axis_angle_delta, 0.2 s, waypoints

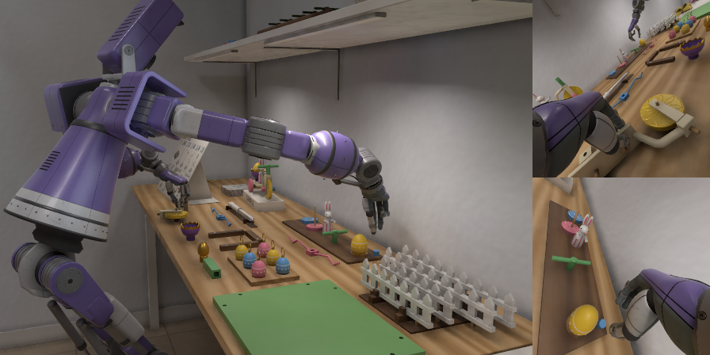R 534 -577 91, 5 -12 -99, 95 33 0, 33, tips 15 23 124, 23 71 126, 6 71 125, -10 40 67. L 462 241 47, 3 -17 -99, -50 85 -16, 2, tips 16 -39 124, 21 -58 127, 4 -54 125, -12 -52 121. Base. Camera -693 -1309 476, 72 68 -17, 69 -73 0

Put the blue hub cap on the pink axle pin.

right position: -0.1 -0.2 -4.1; rotation: -0.91 0.12 -0.39 0.1; gripper: 3.4; thumb: 0.0 -0.1 0.0; index: 0.0 -0.1 -0.1; middle: 0.0 0.0 0.0; ring: 0.0 0.0 0.0
left position: 0.0 0.0 -0.1; rotation: -0.15 0.99 0.08 0.8; gripper: 0.0; thumb: -0.1 -2.5 -1.2; index: -0.1 1.4 -0.5; middle: 0.1 0.7 -0.4; ring: 0.0 0.3 -0.1
base: 0.0 0.0 0.0
